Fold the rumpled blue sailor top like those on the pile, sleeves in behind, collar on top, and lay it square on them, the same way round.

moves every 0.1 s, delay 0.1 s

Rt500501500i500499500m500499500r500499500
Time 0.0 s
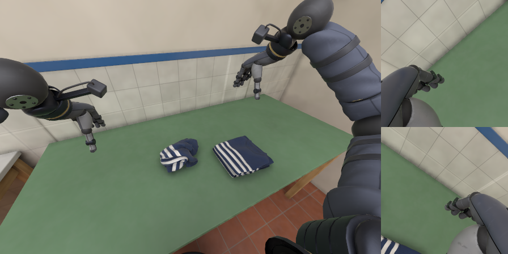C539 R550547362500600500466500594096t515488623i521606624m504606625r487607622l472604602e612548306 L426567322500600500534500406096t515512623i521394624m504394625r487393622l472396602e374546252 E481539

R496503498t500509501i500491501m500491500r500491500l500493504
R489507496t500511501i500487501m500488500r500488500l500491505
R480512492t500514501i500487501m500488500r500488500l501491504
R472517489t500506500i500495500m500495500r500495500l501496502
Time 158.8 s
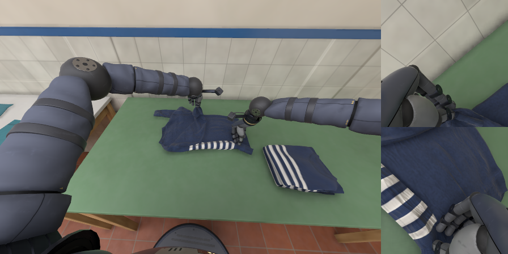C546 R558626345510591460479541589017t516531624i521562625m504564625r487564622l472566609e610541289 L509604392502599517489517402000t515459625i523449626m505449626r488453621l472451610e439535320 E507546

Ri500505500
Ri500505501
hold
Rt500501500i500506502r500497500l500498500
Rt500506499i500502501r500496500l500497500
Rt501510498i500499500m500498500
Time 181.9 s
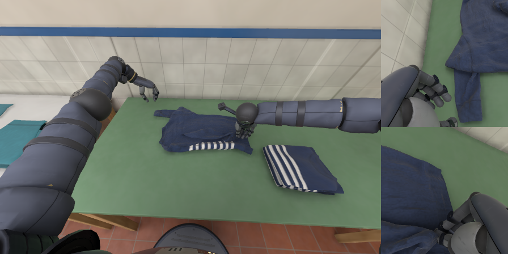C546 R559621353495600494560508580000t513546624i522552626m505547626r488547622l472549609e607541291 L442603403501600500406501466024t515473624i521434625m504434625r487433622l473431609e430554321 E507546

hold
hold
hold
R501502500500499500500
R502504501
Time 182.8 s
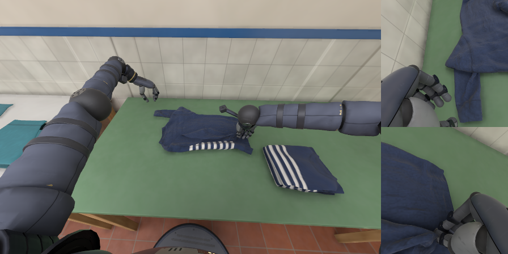C546 R560625355496600494557507582000t513546624i522552626m505547626r488547622l472549609e607543291 L442603403501600500406501466024t515473624i521434625m504434625r487433622l473431609e430554321 E507546

R501502501
hold
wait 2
Rt504519490i498487494m499497497r499505500l499505501
Rt502498498i499502498m499509499r499510500l499513501
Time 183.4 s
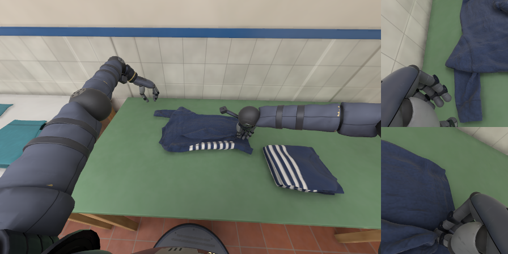C546 R561626355496600494556507582000t513546624i522552626m505548626r488548622l472549609e607543291 L442603403501600500406501466024t515473624i521434625m504434625r487433622l473431609e430554321 E507546

Rt502485501i499512500m499514500r500518500l500517500
Rt503480501i500515500m500515500r500515501l501515500
Rt503479502i500513499m500512501r500510500l501508499
Rt500491501i500505500l501504499
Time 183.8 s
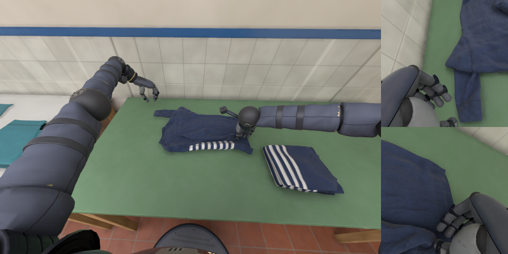C546 R561626355496600494556507582021t515529624i521566626m504564625r487565622l472567610e607543291 L442603403501600500406501466024t515473624i521434625m504434625r487433622l473431609e430554321 E507546

Rr500502499
Rt499502500
Ri500499500
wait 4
Rl500501500 L500500501500499500500t500501500i500499500m500498500r500499500l500499500
R501497500501499500500t500497500i500503500m500503500r500503500l500503500 L500500502501497499500t500503500i500497500m500497500r500497500l500497500e479506496
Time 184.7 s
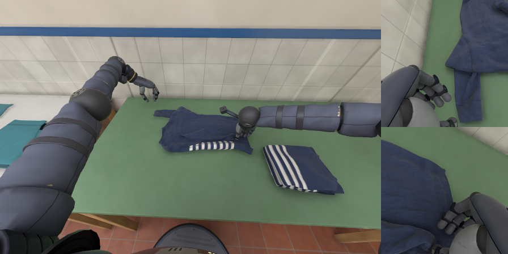C546 R561626355496600494556507582025t515527624i521567626m504566626r487567621l473569609e607543291 L442603403501600500406501466024t515473624i521434625m504434625r487433622l473431609e430554321 E507546

R501493501501499499500 L500501501501494498500e457511489
R500489502502498498500 L498502499502491497500
R500485502502497498500 L499503499502488495500
R502484502502497499500 L501503501503487495500
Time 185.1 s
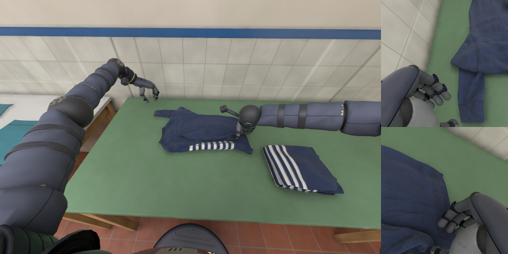C546 R561621356498600497554504584030t515524624i521569626m504569626r487570621l473571609e608541290 L442604403505600503411506454030t515476624i521431625m504431625r487430622l473428609e413559316 E507546

R503485503503497499500e503489495 L502503501503486495500
R502486505503497498500 L501503501503486496500
R500486509503496498500 L499503501502486497500
R500488514503495498500 L500503501502485497500
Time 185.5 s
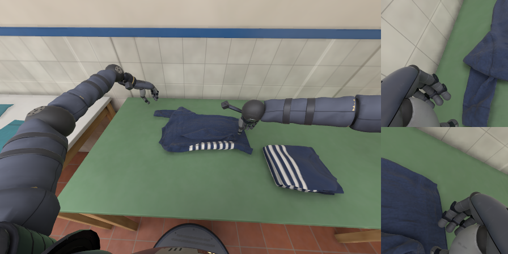C546 R562615359500600501549499587030t515524624i521570626m504569626r487570621l473571609e609537289 L442606404509599508424513437030t515476624i521431625m504431625r487430622l473428609e402562310 E507546

R500490517503494499500 L502503501501485498500e485497490
R500491519503494499500 L502504501501485499500
R500491520504494499500 L502503501501485500500
R499491521504493498500 L501503501501484500500
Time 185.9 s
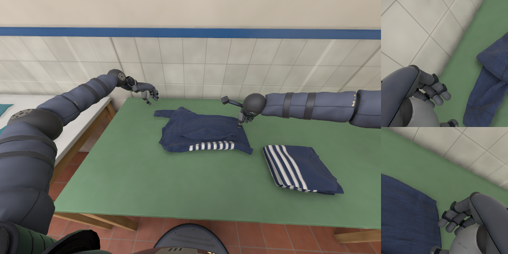C546 R562611366502600505542495590030t515524624i521570626m504569626r487570621l473571609e607537290 L443607405509599512438515423030t515476624i521431625m504431625r487430622l473428609e398562307 E507546

R499491521504493498500 L501503501501484499500
R499491520504494499500 L501504501501484499500
R500492520503494499500 L502503502500485499500
R499496520503494499500 L502504502500485499500e501492501
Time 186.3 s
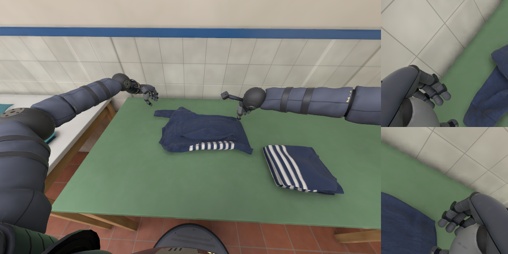C546 R561607376504599511532488594030t515524624i521570626m504569626r487570621l473571609e605537292 L444609405507599515461517410030t515476624i521431625m504431625r487430622l473428609e395559305 E507546

R498500520503494499500 L502505501500484500500
R497505519503494499500 L503505501500484500500
R496509519502495499500 L503506502500484500500
R496512518502496500500 L502506502500484500500
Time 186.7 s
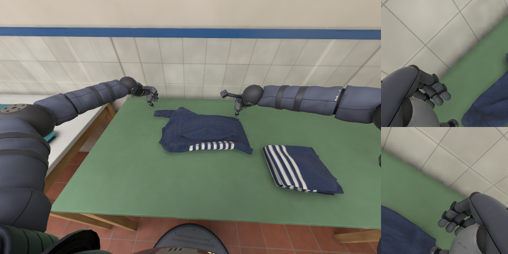C546 R560609385504599515523485596030t515524624i521570626m504569626r487570621l473571609e602540295 L444611406503599517483517403030t515476624i521431625m504431625r487430622l473428609e397557307 E507546

R496512518502496500500 L502506501500485500500
R497510515502496500500 L502505501500488500500
R497506511 L501504501500491500500
R499503505501499500500 L500502500500495500500
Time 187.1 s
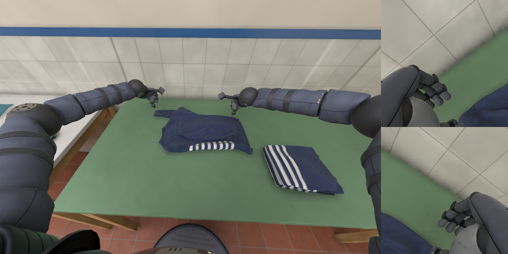C546 R559613392503599517518483597030t515524624i521570626m504569626r487570621l473571609e598544298 L445614407500599517501517401030t515476624i521431625m504431625r487430622l473428609e399558309 E507546

hold
hold
hold
R501504500498501500500 L501503501498500500500
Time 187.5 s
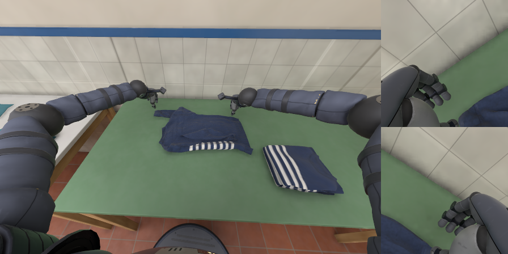C546 R559614392503598517518482597030t515524624i521570626m504569626r487570621l473571609e598544298 L445614407499599517503517402030t515476624i521431625m504431625r487430622l473428609e400558309 E507546

R502508501495502501500 L501508502495500500500
R504512502492503502500 L501513503492500500500
R505515502490503502500 L502515503490500500500
R504516501490503502500 L502515503490500500500
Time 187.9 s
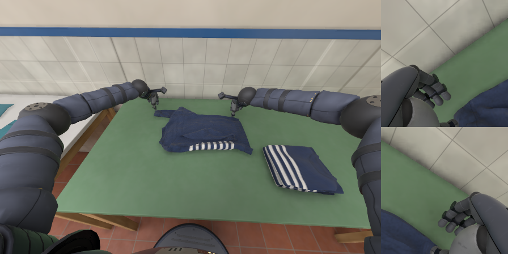C546 R560619392502600506522493597030t515524624i521570626m504569626r487570621l473571609e595546300 L445619407500600506503506400030t515476624i521431625m504431625r487430622l473428609e405560312 E507546

R504515501491503502500 L502514503492500500500
R503512501494502501500 L501512502495500500500
R501510500497501501500 L500510500497500500500
R500508499 L500509500e504501502
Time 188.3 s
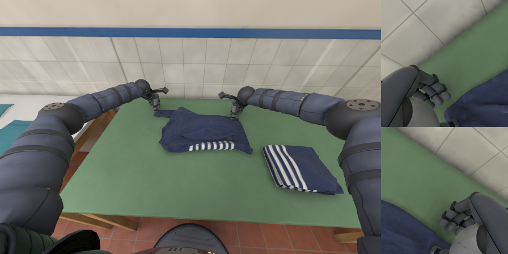C546 R561625392499600496525504597030t515524624i521570626m504569626r487570621l473571609e592550302 L446624408500600497503497400030t515476624i521431625m504431625r487430622l473428609e410562314 E507546

R500507500 L500508500
R500506500 L500505500
R500504500 L500504500
R500502500
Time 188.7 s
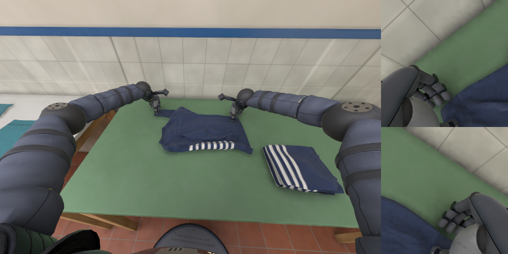C546 R561627392499600496525504597030t515524624i521570626m504569626r487570621l473571609e591551302 L446627408500600497503497400030t515476624i521431625m504431625r487430622l473428609e411562314 E507546

hold
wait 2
Rt500506500i500494500m500494500r500495500l500495500 Lt500495500i500504500m500505500r500506500l500505500
hold
Ri500493499m500494499r500495500l500495500 Lt500495500m500505500r500506500l500505500
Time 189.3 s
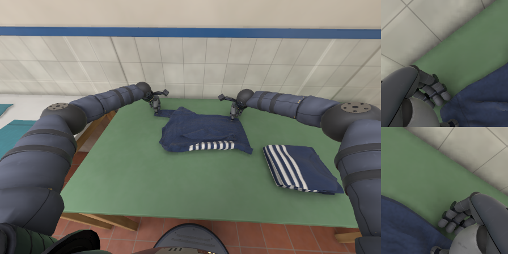C546 R561627392499600497525504597029t515525624i521569626m504568626r487569621l472571609e591552302 L446627408500600497503497400029t515475624i521431625m504432625r487431622l473429609e411562314 E507546

Rt500504500i500493499m500494499r500495500l500495500 Lt500496500i500504500m500505500r500506500l500505500
Rt500504500i500494500m500494500r500495500l500495500 Lt500496500i500504500m500505500r500506500l500505500
Rt500504500r500495500 Lt500496500i500504500m500505500r500506500l500505500
Rt500504500i500496500m500495500r500495500l500496500 Lt500496500i500504500m500505500r500506500l500505500
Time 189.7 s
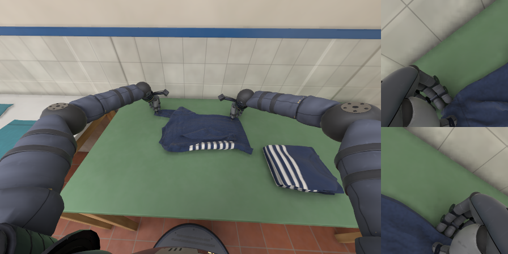C546 R561627392499600497525504597012t515532624i521559625m504559625r487561621l472563609e591552302 L446627408500600497503497400015t515469624i521437625m504439625r487440622l472437609e411562314 E507546

Rt500505500i500494500m500494500r500495500l500496500 Lt500496500i500504500m500505500r500506500l500505500
Rt500505500m500494500r500495500l500496500 Lt500496500i500504500m500505500r500506500l500505500
Rt500505500i500494500m500494500r500495500l500495500 Lt500495500i500504500m500506500r500506499l500505500
Rt500505500i500494499m500494500r500495500l500495500 Lt500495500i500504500m500506500r500506499l500505500
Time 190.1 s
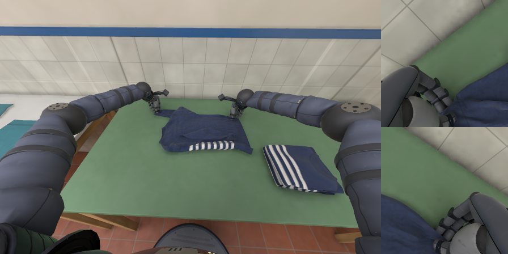C546 R561627392499600497525504597002t515537625i521554626m504553626r487556622l472558609e591552302 L446627408500600497503497400006t515464624i521442625m504445626r487447622l472443609e411562314 E507546

Rt500506500i500494499m500494500r500495500l500495500 Lt500495500i500505500m500506500l500505500
Rt500507499i500494498r500495500l500495500 Lt500494500i500505500m500506499l500505500
Ri500496499m501497499r500495500l500495500 Lt500493500i500505500l501505500
Rt501517494i499491497m501494497 Li500506499
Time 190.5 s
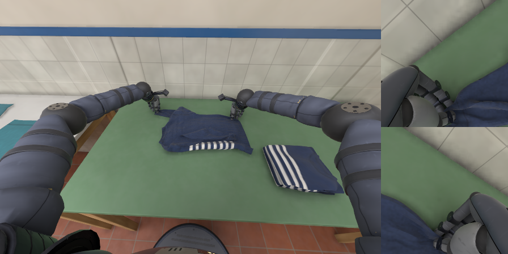C546 R561627392499600497525503597000t515537626i522551626m503549627r487550622l472552609e591552302 L446627408500600497503497400000t515462626i521446626m504450627r487452621l472449609e411562314 E507546

Rt503529488i498485494m501491495 Lt500497498i500507498
Rt504537481i497480491m501489493 Lt500488496i499506498m501505498
Lt502476490i498512495m501508496
Rt504536482 Lt503464484i498517492m501511494
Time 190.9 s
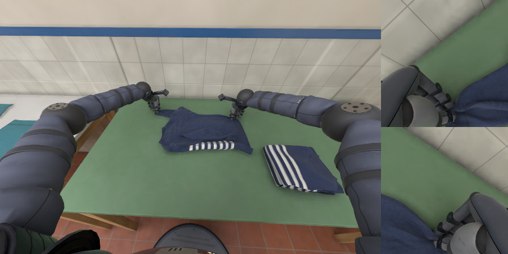C546 R561627392499600497525504597000t515539625i522550626m504548626r487547622l472549609e591552302 L446627408500600497503497400000t515462626i521448626m504451627r487453621l473451609e411562314 E507546

Lt504462481i498519491m501512493
hold
Lm503510494
hold
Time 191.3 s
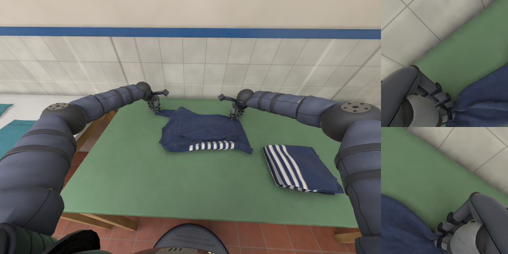C546 R561627392499600497525504597000t515540625i522551626m506549626r487547622l472549609e591552302 L446627408500600497503497400000t518460626i523447626m508450627r487453621l473451609e411562314 E507546

hold
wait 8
L501499501501501500500
R500499500 L501496503502502500500
R500497499 L502493505502503500500
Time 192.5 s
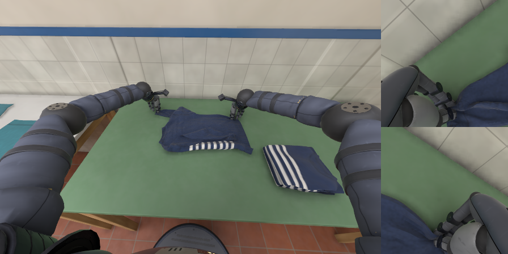C546 R561627392499600497525504597000t515540625i522551626m506549626r487547622l472549609e591552302 L446626408500600498501498400000t518460626i524447626m508450627r487453621l473451609e410562314 E507546

R500496499 L503490506503504499500
R500496499 L504489506504505499500
R500497499 L503489506504505500500
R500496500 L503489506504504500500
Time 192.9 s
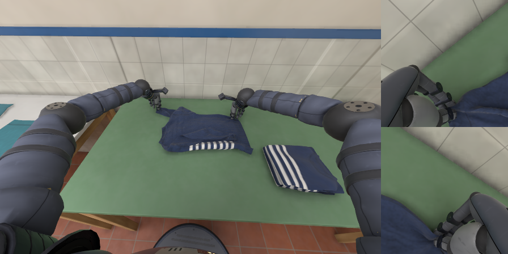C546 R561625392499600497525504597000t515540625i522551626m506549626r487547622l472549609e592551302 L448622411500600503494503400000t518460626i524447626m508450627r487453621l473451609e410561314 E507546

R500496500 L504490506504504500500
L503492505503504500500
R500498499 L502494504502503499500
hold
